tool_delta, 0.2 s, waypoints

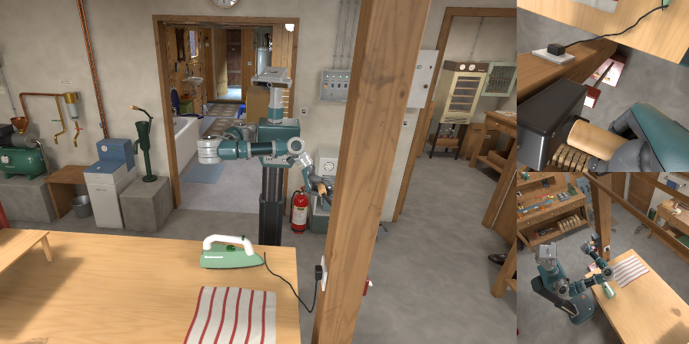R 286 533 977, 87 22 -44, -23 97 2, 0, tips 18 36 125, 19 45 118, 6 35 97, -9 31 89, -19 32 82. Camera 939, 1 42 91, 100 -2 0

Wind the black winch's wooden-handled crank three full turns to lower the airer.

R503558491499499500500t502532486i501496497m500499499r500500500l501502501
